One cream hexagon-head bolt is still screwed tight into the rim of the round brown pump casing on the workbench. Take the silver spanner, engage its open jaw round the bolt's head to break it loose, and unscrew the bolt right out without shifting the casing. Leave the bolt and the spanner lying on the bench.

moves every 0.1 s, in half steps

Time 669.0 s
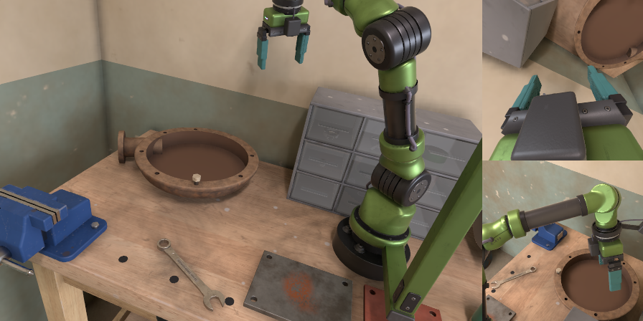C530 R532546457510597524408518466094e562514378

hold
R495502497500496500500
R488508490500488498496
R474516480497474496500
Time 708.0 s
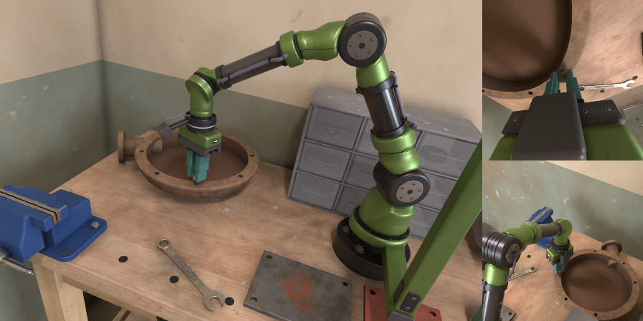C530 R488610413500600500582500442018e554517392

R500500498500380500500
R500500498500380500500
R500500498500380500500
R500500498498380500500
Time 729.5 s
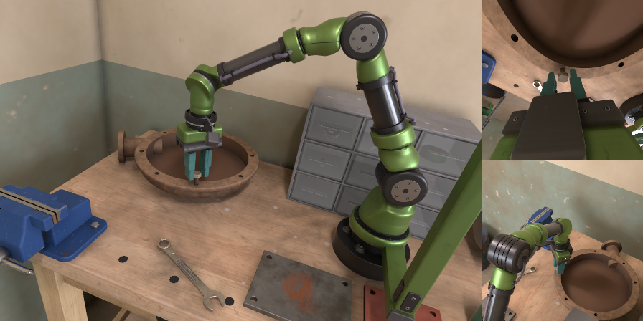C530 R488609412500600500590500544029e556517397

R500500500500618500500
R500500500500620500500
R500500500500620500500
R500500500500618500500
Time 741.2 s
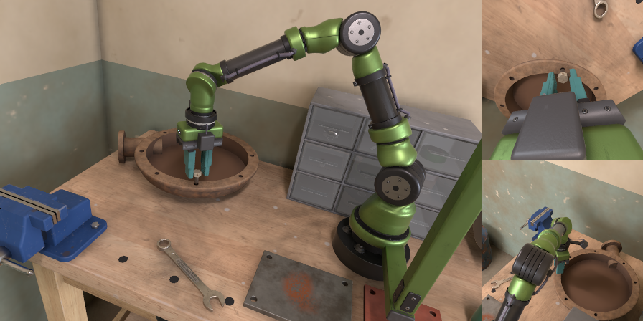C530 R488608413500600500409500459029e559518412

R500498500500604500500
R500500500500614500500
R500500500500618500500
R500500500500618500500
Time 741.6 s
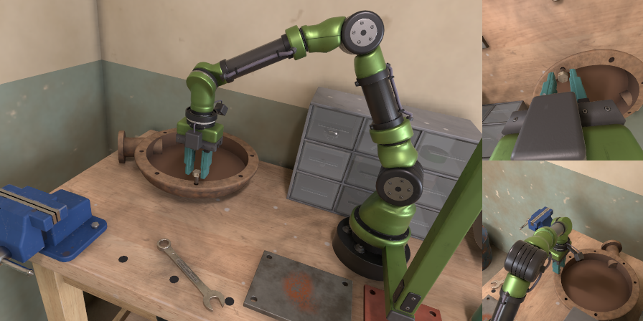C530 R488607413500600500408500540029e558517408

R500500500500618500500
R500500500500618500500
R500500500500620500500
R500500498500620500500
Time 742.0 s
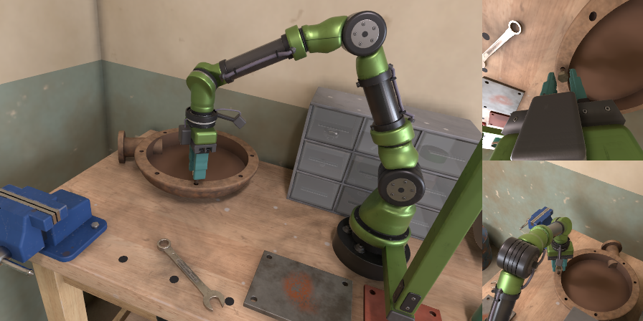C530 R488607413500600500473500596029e558516403

R500500500500618500500
R500502500500618500500
R500502500498618500500
R500500500498618500500
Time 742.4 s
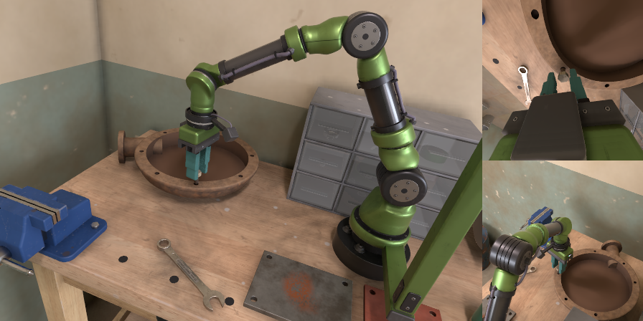C530 R488608413500600500558500581029e557516399

R500500500500620500500
R500500500500620500500
R500502500500618500500
R500502500500618500500
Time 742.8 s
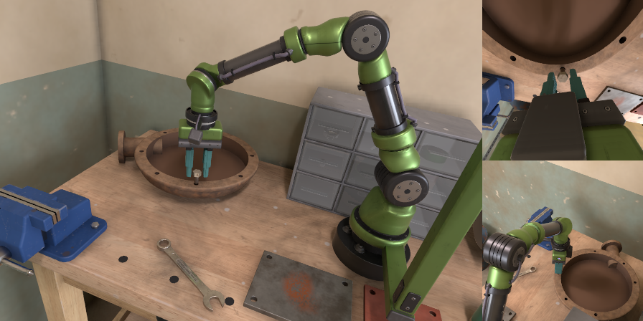C530 R488608413500600500600500506029e556516395

R500500500500618500500
R500500500500620500500
R500500500500620500500
R500500500500618500500
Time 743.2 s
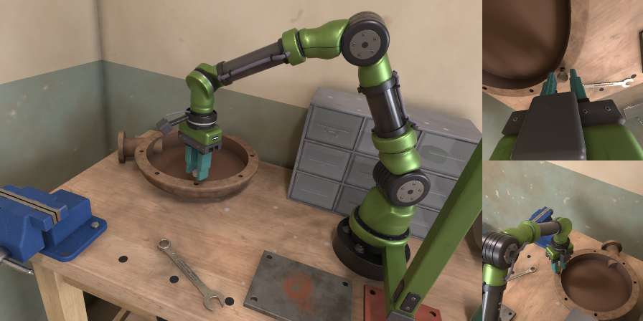C530 R488608413500600500567500425029e555517390

R500500500500612500500
R500500500500604500471
R500500500500568500500
R500500500500526500500
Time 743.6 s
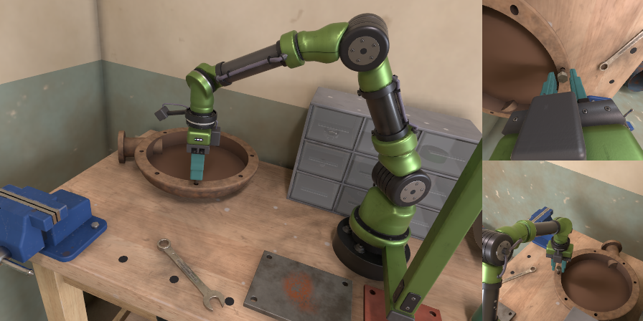C530 R488608413500600500502500400029e553518386

hold
hold
hold
R500500498500498500500
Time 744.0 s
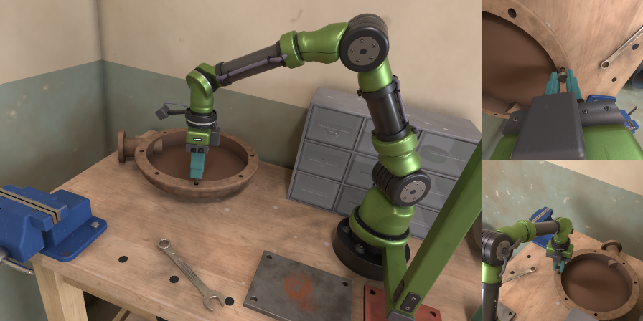C530 R488608413500600500499500400018e553518386

R500500498500466500500
R500500498500424500500
R500500498500396500500
R500500498500386500500
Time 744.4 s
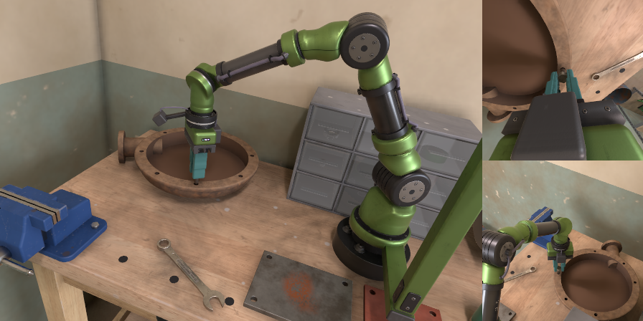C530 R488608413500600500545500411018e554517389

R500500498498382500500
R500500498498380500500
R500500498500380500500
R500498498500382500500
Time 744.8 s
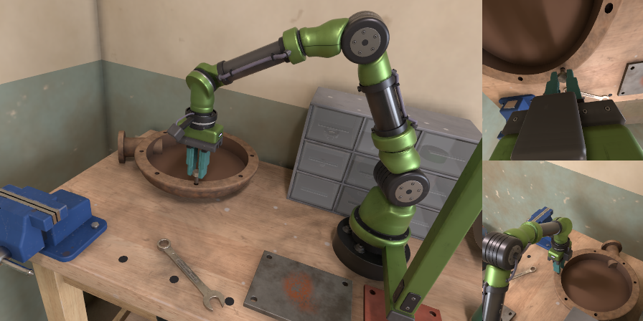C530 R488608413500600500598500480018e555517393

R500498498500382500500
R500498498500380500500
R500498498500380500500
R500498498500382500500
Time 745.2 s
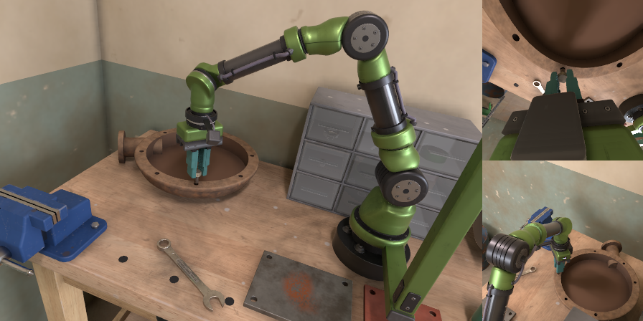C530 R488608413500600500577500564018e556516398

R500498498500382500500
R500498498500380500500
R500498498500380500500
R500498498500382500500
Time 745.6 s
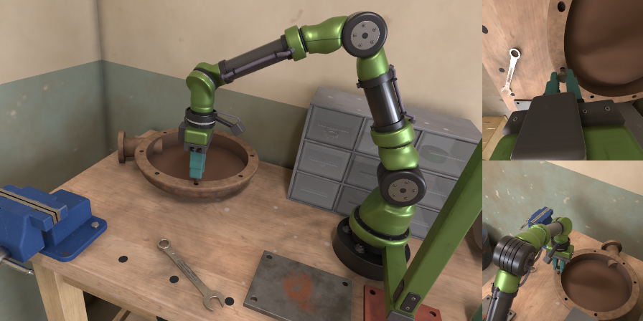C530 R488608413500600500499500600018e557516402

R500496498500382500500
R500496498500380500500
R500496498500380500500
R500496498500382500500
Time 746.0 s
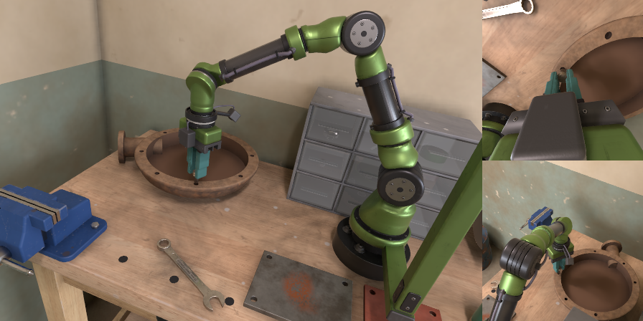C530 R488608413500600500421500562018e558517406

R500496498500382500500
R500496498500382500500
R500496498500386500500
R500496498500396500500
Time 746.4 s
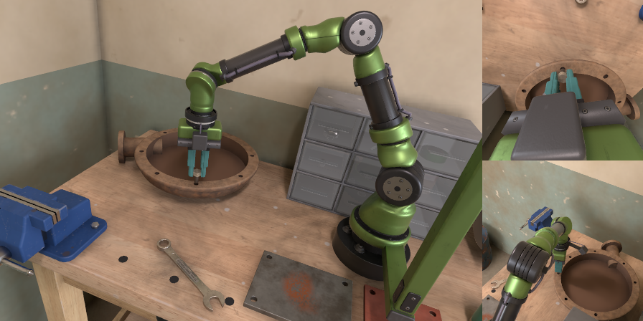C530 R488607413500600500402500479018e559518410

R500496498500432500500
R500496498500472500500
hold
hold
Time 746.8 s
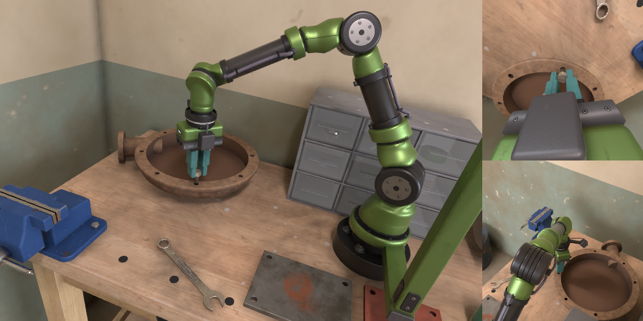C530 R488607413500600500414500450018e559518412

R500500500500500500500
hold
hold
hold
R500500500500500500511
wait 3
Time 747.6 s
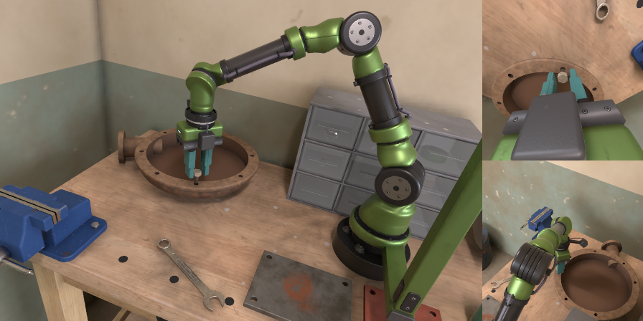C530 R488607413500600500414500449029e559518412

R500500500500502500500
R500498500500530500500
R500498500500570500500
R500498500500598500500
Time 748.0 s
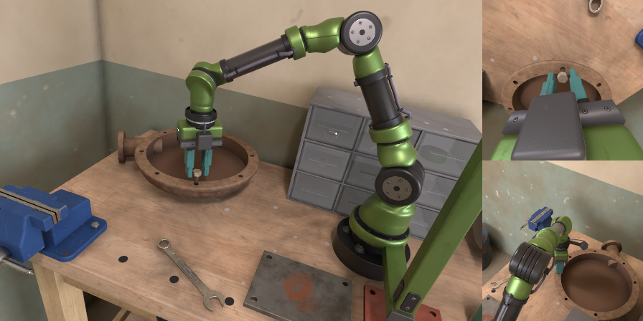C530 R488607413500600500404500473029e559518410

R500498500500612500500
R500500500500618500500
R500500500500618500500
R500500500500618500500
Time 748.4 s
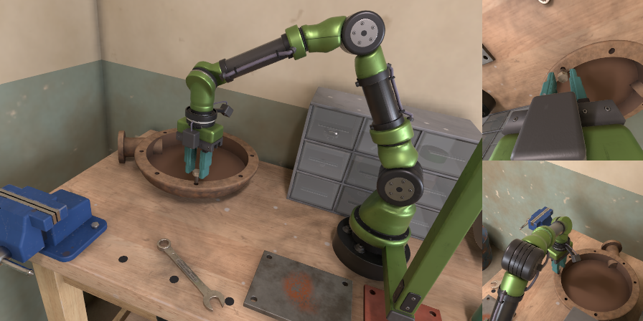C530 R488607413500600500417500555029e558517406

R500500500500618500500
R500502500500620500500
R500500500500620500500
R500500500500618500500
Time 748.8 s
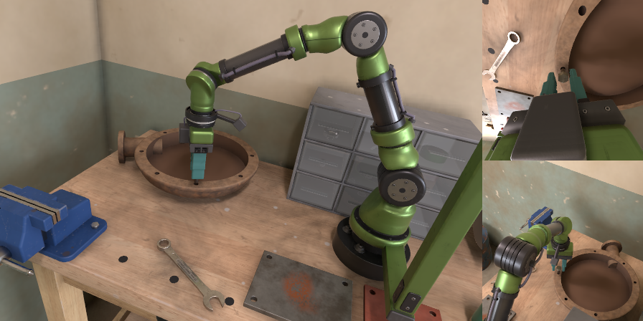C530 R488607413500600500491500600029e557516402

R500500500500618500500
R500502500500618500500
R500502500500618500500
R500502500500620500500
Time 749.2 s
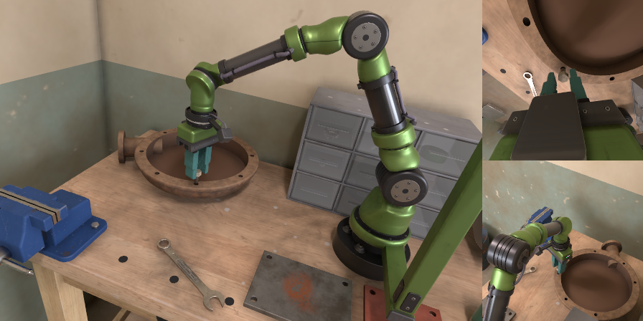C530 R488607413500600500572500570029e557516398

R500500500500620500500
R500500500500618500500
R500500500498618500500
R500500500498620500500
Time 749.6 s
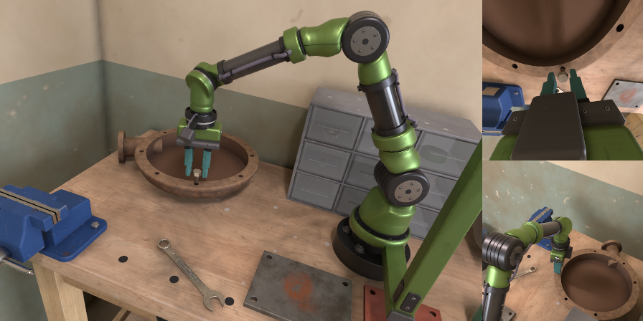C530 R488607413500600500599500488029e555517393

R500500500500620500500
R500500500500618500500
R502500500500618500500
R502502500500614500500
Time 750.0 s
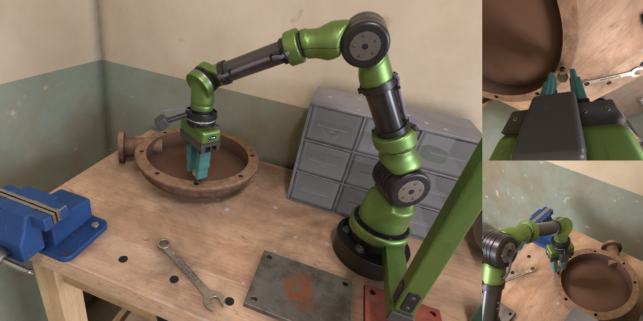C530 R488607413500600500552500415029e554517389

R500502500500606500471
R498500500500576500500
R498498500500534500500
R500500500
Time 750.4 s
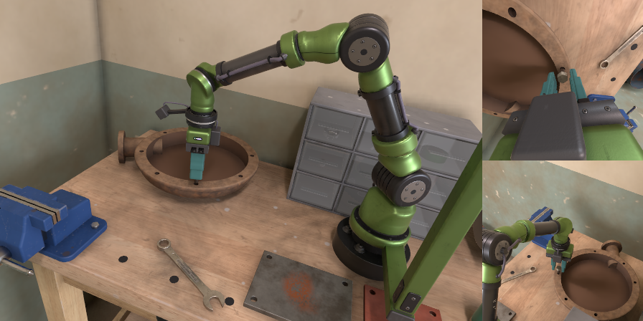C530 R488607413500600500500500400029e553518385

hold
hold
hold
R502500498500474500500
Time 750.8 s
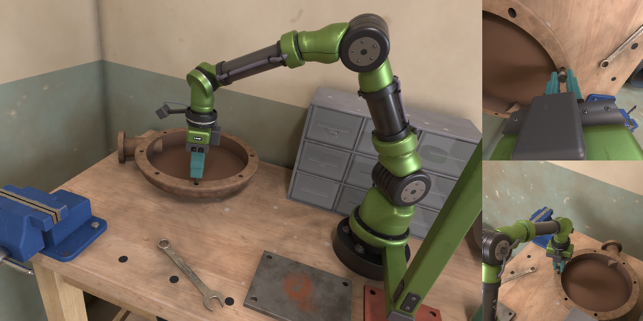C530 R488607413499600500500500400018e554518385

R502500498500432500500
R502500498500402500500
R502500500500386500500
R500500500500380500500
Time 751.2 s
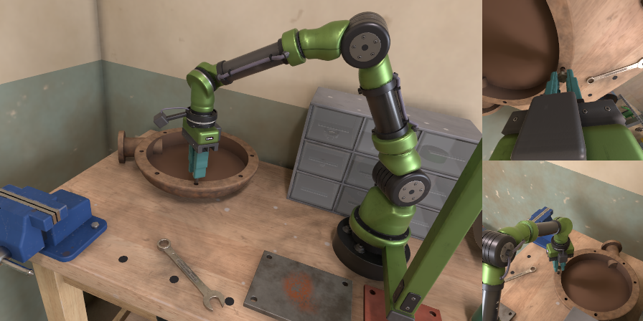C530 R488607413500600500560500420018e555517389

R500500500500380500500
R500500500500380500500
R500500500500380500500
R500498500500382500500
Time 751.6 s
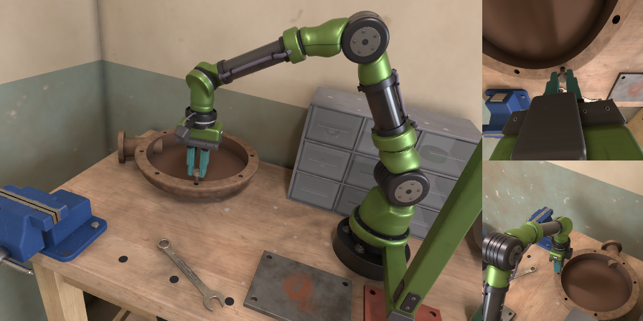C530 R488607413500600500600500497018e556517394

R500498500500382500500
R500498500500382500500
R500498500500380502500
R500498500500380502500
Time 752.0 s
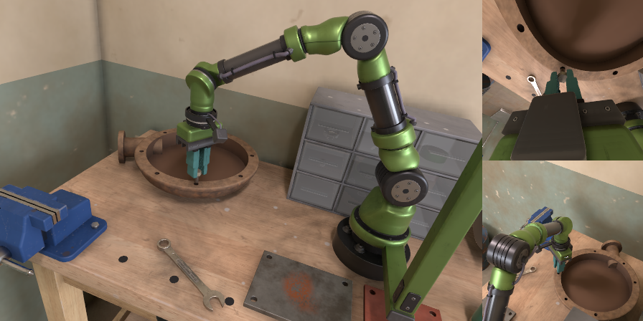C530 R488607413500600500565500576018e557516398

R500498498500382500500
R500498498500382500500
R500498498500380500500
R500498498500380500500
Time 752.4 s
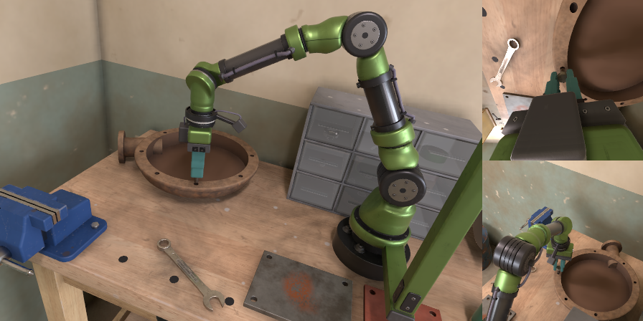C530 R488607413500600500481500598018e557517402

R500496498500382500500
R500496498500382500500
R500496498500380500500
R500496498500380500500
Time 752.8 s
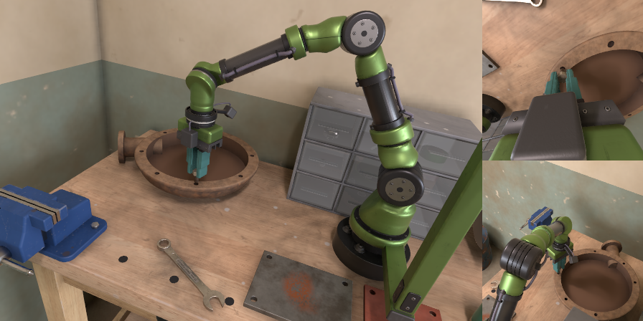C530 R488607413500600500412500547018e558517406

R500496498500382500500
R500496498498386500500
R500496498500392500500
R500496498500424500500
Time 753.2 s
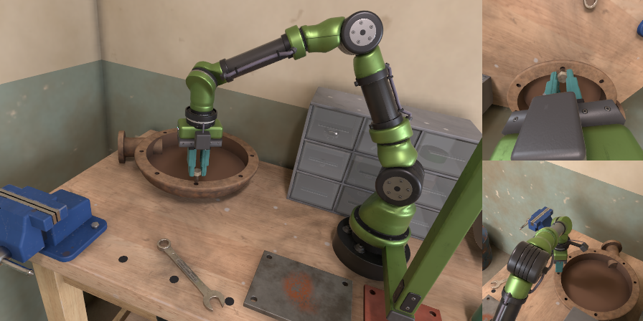C530 R488607413500600500407500464018e559518410

R500496498498466500500
hold
hold
R500500500500500500500
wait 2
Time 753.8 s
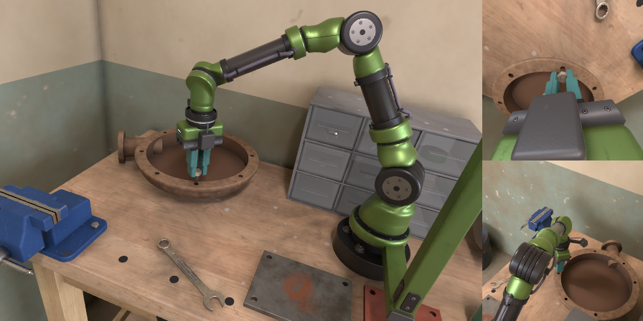C530 R488607413500600500413500450018e559518411

hold
R500500500500500500511
hold
hold
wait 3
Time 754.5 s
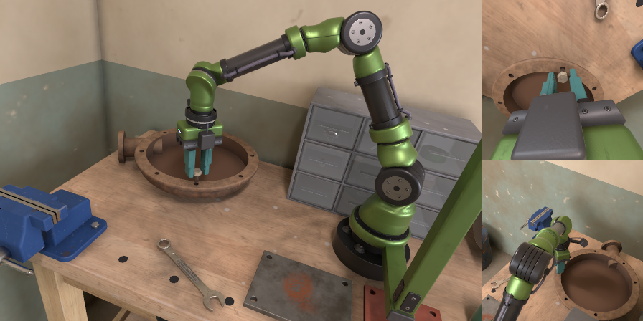C530 R488607413500600500413500450029e559518411

R500500500500506500500
R500498500500540500500
R500496500500580500500
R500498498500604500500
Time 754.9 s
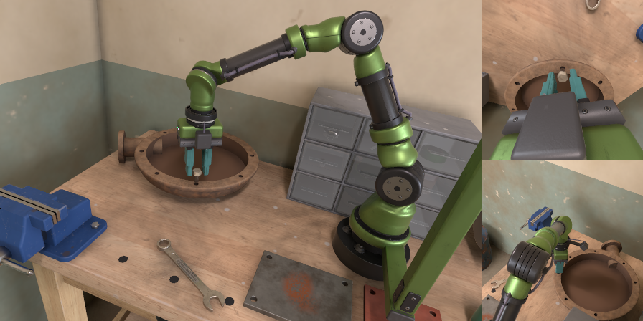C530 R488607413500600500402500478029e559517409

R502500498500614500500
R502500500500618500500
R500500500500618500500
R498500500500618500500
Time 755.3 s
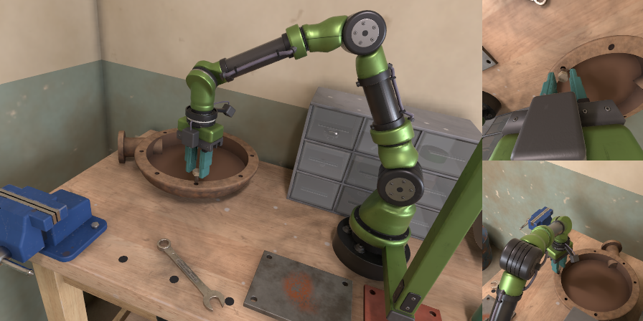C530 R488607413500600500420500561029e558517405

R500500500500618500500
R500502500500620500500
R500502500500620500500
R500500500500618500500
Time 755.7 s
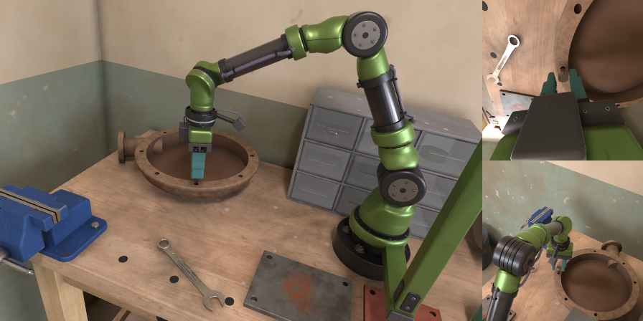C530 R488607413500600500498500600029e557516401

R500500500500618500500
R500502500500618500500
R500502500500618500500
R500500500500620500500
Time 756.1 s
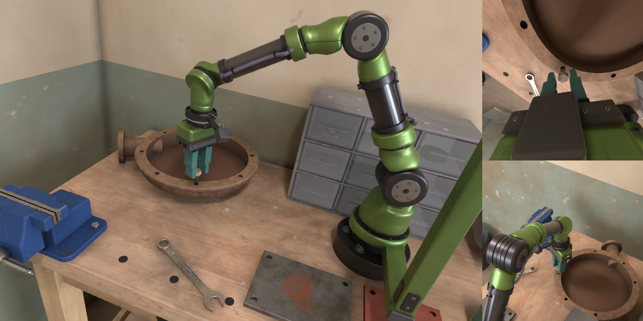C530 R488607413500600500576500565029e556516397

R500500500500620500500
R500500500500618500500
R500500500500618500500
R500500500500620500500
